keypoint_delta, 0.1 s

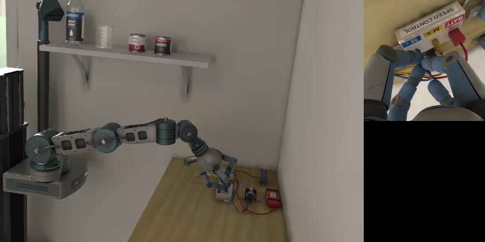R 219 612 1475, 64 76 11, 72 -65 27, 22, tips 0 -20 157, 7 0 156, 0 21 124, -10 0 156. Base. Camera 678, 2 25 97, 100 -9 0

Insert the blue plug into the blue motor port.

R513497501468516491482520495t500500500i496500499m500500500r509500496 B500500500
